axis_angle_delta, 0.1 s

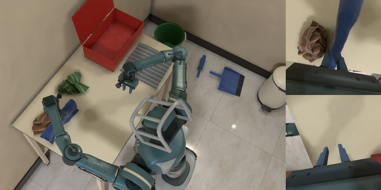R 366 -253 89, -2 9 -100, 100 2 -2, 32. L 593 117 97, -5 0 -100, -100 0 5, 19. Base. Camera -71 557 1758, 18 -44 -88, -87 -50 7

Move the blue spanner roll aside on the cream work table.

right position: 0.0 0.0 0.0
left position: -0.5 -0.1 -0.6; rotation: 0.16 0.99 0.00 1.6; gripper: 1.0
base: 0.0 0.0 0.0
